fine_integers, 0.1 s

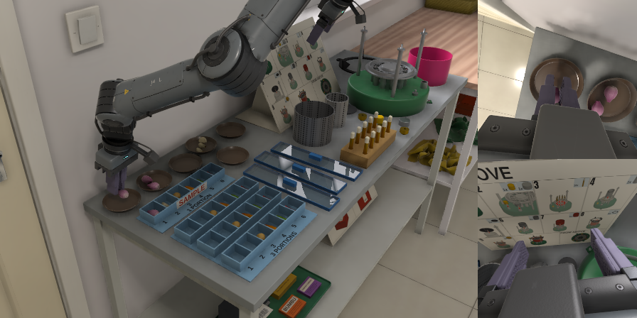R 349 -277 255, 48 -7 -87, 8 -99 12, 94. L 466 487 50, 22 3 -98, 11 -99 0, 12. Base. Camera -356 1075 739, 51 -67 -53, -80 -60 0
34924,-27746,25540,29429,1614,7479,9400,46552,48748,5005,-31048,-1773,-3457,1177,0,0,0

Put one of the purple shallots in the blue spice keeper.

34946,-27729,25556,29426,1613,7481,9400,46194,48728,7506,-31068,-1764,-3437,1002,-12,-8,3
